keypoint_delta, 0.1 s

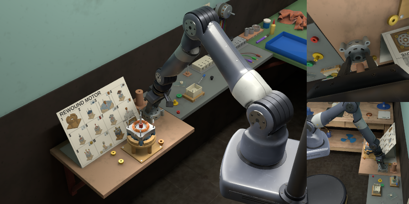R -16 1145 1426, -27 93 25, -69 0 -73, 44. Base. Camera 1189, -1 62 79, 100 1 0

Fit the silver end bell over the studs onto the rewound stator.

R499500499482499480520500521 B500500500
